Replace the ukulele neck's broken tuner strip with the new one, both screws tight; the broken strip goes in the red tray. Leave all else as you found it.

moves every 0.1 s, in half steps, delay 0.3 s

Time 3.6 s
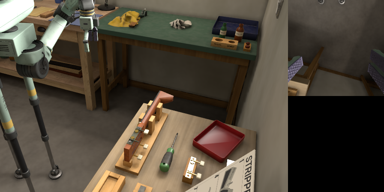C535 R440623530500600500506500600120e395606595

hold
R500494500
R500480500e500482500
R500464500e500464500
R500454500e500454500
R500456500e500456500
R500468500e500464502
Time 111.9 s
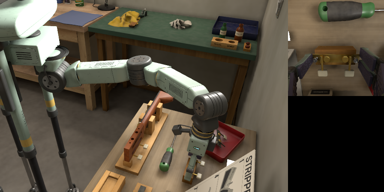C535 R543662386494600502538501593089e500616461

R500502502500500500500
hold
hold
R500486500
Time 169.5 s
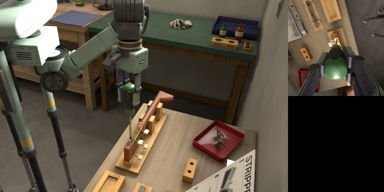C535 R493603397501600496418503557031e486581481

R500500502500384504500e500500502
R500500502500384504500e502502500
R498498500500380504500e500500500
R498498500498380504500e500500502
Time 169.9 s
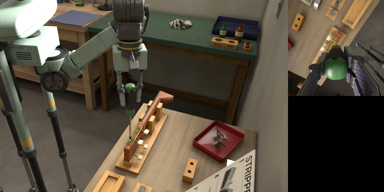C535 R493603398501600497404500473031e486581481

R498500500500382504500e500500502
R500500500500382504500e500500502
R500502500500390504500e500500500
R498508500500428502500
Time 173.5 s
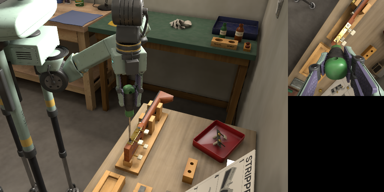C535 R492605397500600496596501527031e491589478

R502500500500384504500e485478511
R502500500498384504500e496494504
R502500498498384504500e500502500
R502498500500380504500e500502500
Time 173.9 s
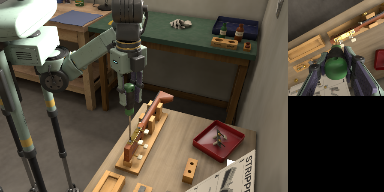C535 R492603397501600497568502574031e486582480

R500498500500382504500e502500498
R500500500500382504500e502500500
R502500500500384504500e500500502
R502500502500382504500e500502502
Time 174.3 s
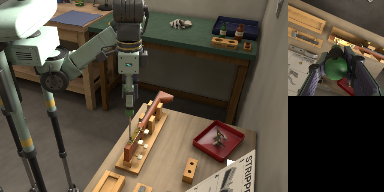C535 R493603397501600496489504599031e486581481

R500500502498382504500e500502502
R500500502498384504500e500500502
R500498502500382504500e500500500
R500498500500382504500e500500500
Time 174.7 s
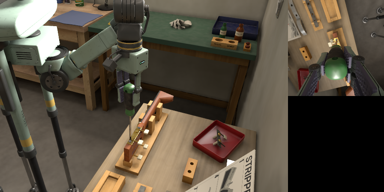C535 R493603397501600497417502556031e486581481

R500500500500382504500e500500500
R500500502500382504500e500500502
R500500502500384504500e500500502
R498500500500380504500e500500502
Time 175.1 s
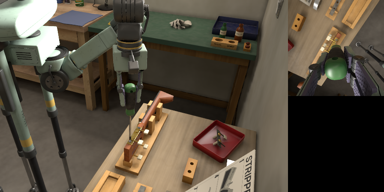C535 R493603397501600497404500473031e486581481

R498500500500382504500e500500500
R498500500500384504500e500500500
R498500500500392504500e500502502
R500508500500432502500
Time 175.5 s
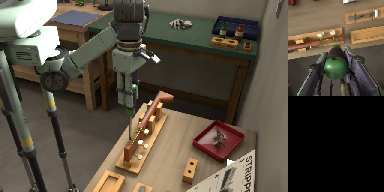C535 R493603398501600497458497409031e486581481

R500514500500480502500
R500512500500542500500
R500506500500590496500e527540486
R502504500500614496500
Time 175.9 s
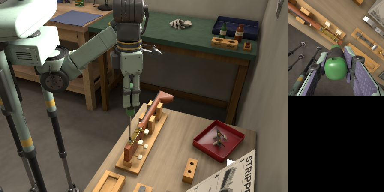C535 R493604398501600497528497404031e486581481

R502504500500618498500e521534486
R502504500500620498500e508514495
R500504500502620496500e502506498
R500504498502622496500e502504498
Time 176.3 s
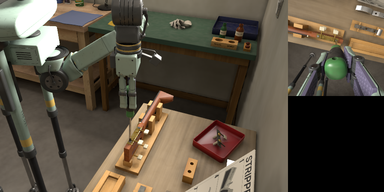C535 R493605398501600497476497403031e490587479

R502504498502618496500e502504498
R502504500502622496500e500502498
R500504500502620496500e500502500
R500504500502618496500e500500500
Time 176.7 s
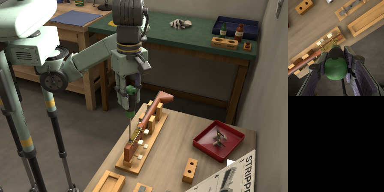C535 R493605397501600496411499454031e491589478

R500504498502622496500e500500498
R500504500502620496500e500502498
R500504500503620494500e502504498
R500504500501620494500e502502500
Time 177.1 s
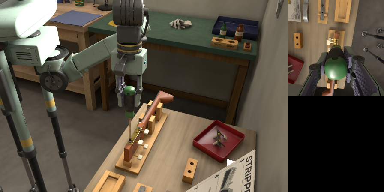C535 R493605397500600496407502538031e491589478

R500504500502622496500e500500500
R500504500502620496500e500500500
R500504500501622494500e500500500
R500504500501620494500e500502502
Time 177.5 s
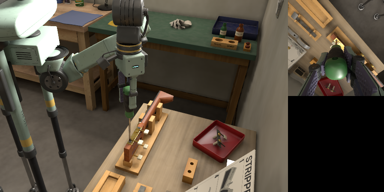C535 R493605397500600496469504595031e491589478

R500504500500620496500e500502500
R500504500500618496500e500500502
R500504500501614494500e502500502
R500504500500574496500
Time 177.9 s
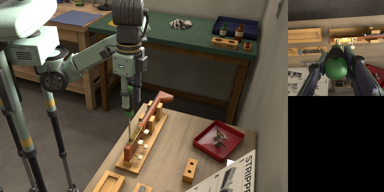C535 R492605397500600496552503585031e491589478

R500504500500528498500
hold
R500504500500502500500
hold
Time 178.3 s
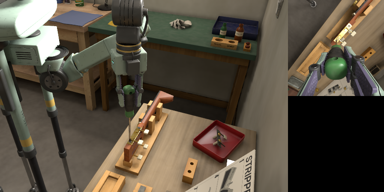C535 R492605397500600496596501530031e492590478

R502502498
R502494498e492488503
R500488500500492500500e488480505
R500488500500452500500e481470512
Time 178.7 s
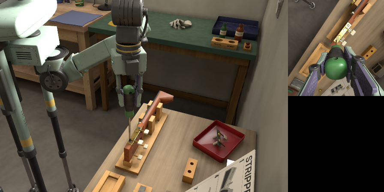C535 R492605397500600496596501527031e492590478

R500494500500410502500
R502498500500386504500
R502498500498382504500e483476513
R500498500498382504500e494492503
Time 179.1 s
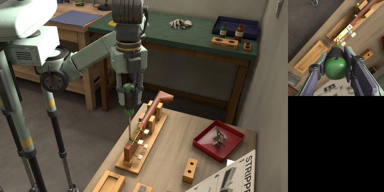C535 R492604397500600497588501548031e489586479

R502500498500382504500e500500500
R502500500500382504500e502500498
R502500500500384504500e500500500
R500500500498382504500e500502500
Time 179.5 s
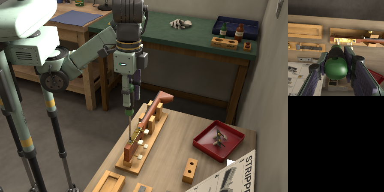C535 R493603397501600496520504598031e486581481

R500500500500382504500e500502500
R500500502500382504500e500500500
R502500502500382504500e500500502
R502500502498380504500e500500502
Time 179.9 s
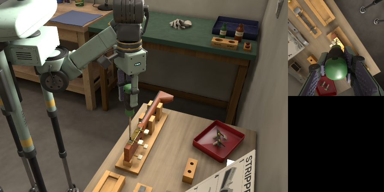C535 R493603397501600496439503579031e486581481

R500498500500382504500e500500502
R498498500500384504500e500500500
R498500502500380504500e500500500
R500500502500382504500e502502502
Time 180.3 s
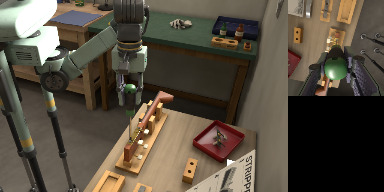C535 R493604397501600496400501506031e486581481

R500500502500382504500e500500504
R500500500500382504500e500500502
R498500500500384504500e500502502
R498498500500382504500e500500500
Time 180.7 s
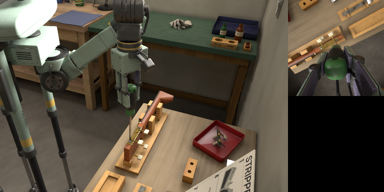C535 R493603398500600497431498428031e486581481

R498500500500390504500e500500502
R500508500500428502500
R500516500500482500500e508512503
R500512500500542498500
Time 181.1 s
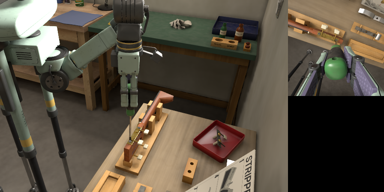C535 R493603398500600497509497400031e486581481

R502506500500590498500
R502504500500616498500
R502504500500618496500e521534486
R500504500500620496500e511518491
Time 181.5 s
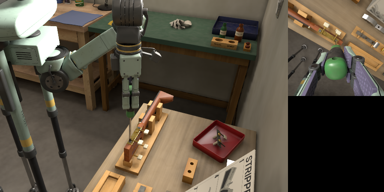C535 R493605398501600497508496400031e487583481

R502504500502620496500e502506496
R502504500502618496500e500502498
R502504500502618496500e502502498
R502504498502618496500e500500498
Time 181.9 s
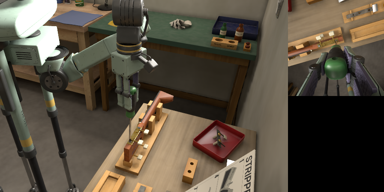C535 R493605398501600496430498429031e491589478

R500504498502620496500e500500498
R500504500503620494500e500500498
R500504500501622494500e502502500
R502504500502620496500e500502500
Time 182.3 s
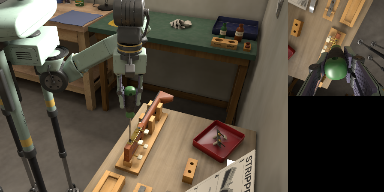C535 R493605397500600496400500506031e491589478

R500504498502618496500e500500498
R500504500503620494500e500500500
R500504500501620494500e500500500
R500504500501620494500e500502502
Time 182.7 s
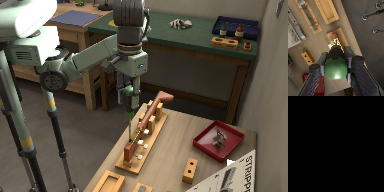C535 R493605397500600496440503580031e492590478

R500504500501620494500e500500500
R500504500501620494500e500500500
R500504500501622494500e500500502
R500504500500618496500e500500502
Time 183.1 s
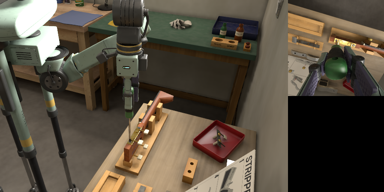C535 R492605397500600496521504598031e492590478

R500504500500612496500e502500502
R500504500500572496500
R500504500500528498500
hold
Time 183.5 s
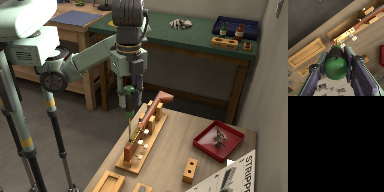C535 R492606397500600496588502547031e491590478

hold
R502494500e494490501
R502488498500492500500e488480503
R500488498500456502500e483472509
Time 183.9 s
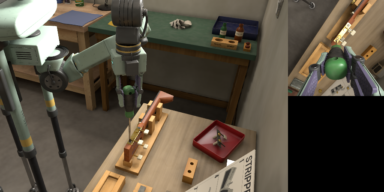C535 R492606397500600496596501527031e492590478

R500494500500416502500e479466514
R502498500500398502500
R502498500500392504500e489484507
R500498500498392504500
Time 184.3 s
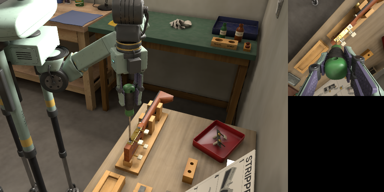C535 R492604397500600496588502547031e490586478

R500500500498392504500e494490505
R500500500500392504500e496496502
R502500500500390504500e500502498
R502500500500392504500e500500500
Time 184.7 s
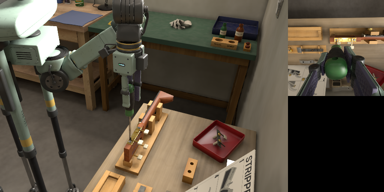C535 R493604397501600496529503595031e486581481

R502498500500392504500e500500500
R500498500500394504500e500500500
R500500500500390504500e500502500
R500500502500392504500e500502502
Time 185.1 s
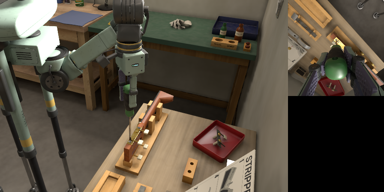C535 R493604397501600497453503588031e486581481

R502500502500390504500e500500502
R502500502500390504500e500500502
R500502500500398502500e502502502
R498508500500436502500
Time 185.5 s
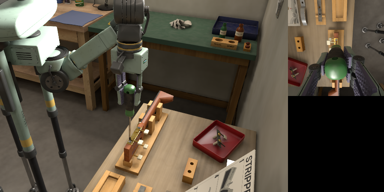C535 R493604397500600497404501528031e486581481

R498514500500482500500
R500512500500532498500
R500504500500568498500
R502504498502586498500
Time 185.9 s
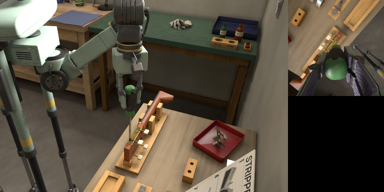C535 R493605397500600497404499471031e486581481

R502504500500590498500
R500504500500592496500e515524489
R500504500500588496500
R500504498502578498500e507512493
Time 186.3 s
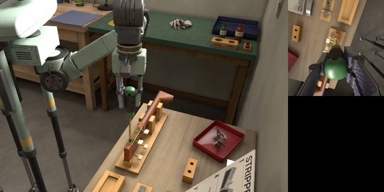C535 R493606397500600497402501518031e489585480

R500504498502566498500e500502498
R500504500500560498500e500500502
R500504500500558498500e502502500
R500504500500558498500e502502500
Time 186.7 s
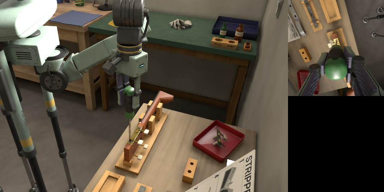C535 R493606397500600496429503570031e492590478

R500504498502560498500e500500498
R500504500502560498500e500502500
R500504500500560498500e500502500
R500504500500558498500e500502502
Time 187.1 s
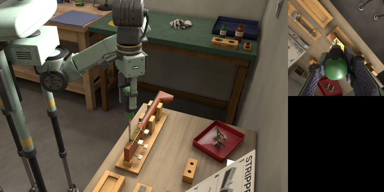C535 R493606397501600496463504593031e492590478

R500504500500556498500
R500504500502538498500e502502498
hold
hold
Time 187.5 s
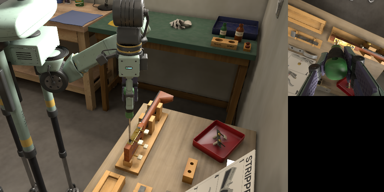C535 R493606397500600496503504600031e491590478

hold
R500502500500496500500
R500498500500488500500
R500482500500488500500
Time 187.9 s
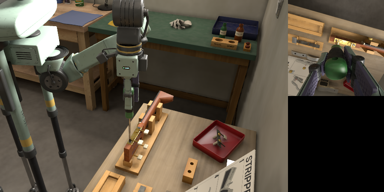C535 R493606397500600496513504599031e492590478

R506470505500490500500e484472501
R534476529500474500500e484476525
R565490556500454500500e490490549
R586500572500440502500e493496560
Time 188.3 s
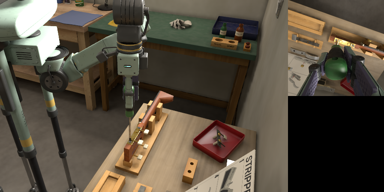C535 R493603397500600496506504600031e491588478

R586506572502436502500
R583522563508434499500
R582542553515430493500
R575566539521430488500
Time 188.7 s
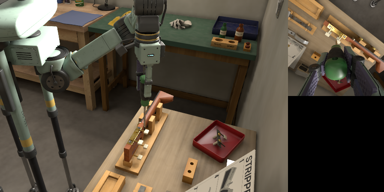C535 R506602409500600496472504596031e488585486

R566580526525432484500
R563590519528432478500
R559588517526436476500
R541580512518454481500
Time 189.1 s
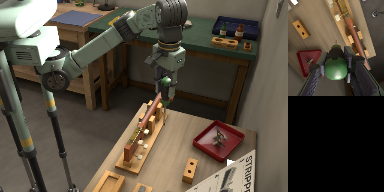C535 R523612419504599509429497570031e487585491

R520568500507476489500
R495556467496492498500
R479552438488498503500
R474560426481500506500
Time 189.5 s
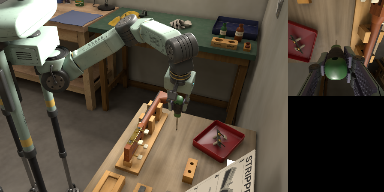C535 R533630423510596528407499537031e490587486

R474574427479500506500
R477582436477500508500
R480582448479502508500
R483584460479502508500
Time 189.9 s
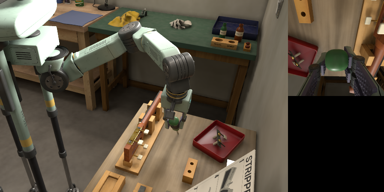C535 R529641410507598520406500534031e493592482

R488580471481500506500
R492568481484500505500
R495550490490500505513
R498526496494500503500
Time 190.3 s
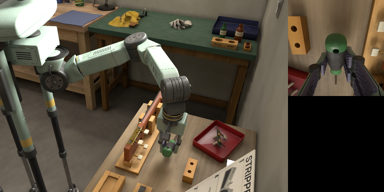C535 R526659400503600507406500535031e497603482

R500508498
hold
hold
hold
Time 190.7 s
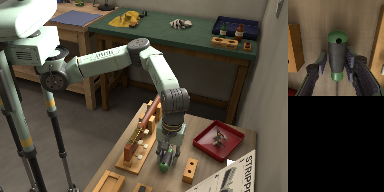C535 R525668398500600501406500534041e499609485

R500462500
R500422500500500500526
R500396500
R498398500
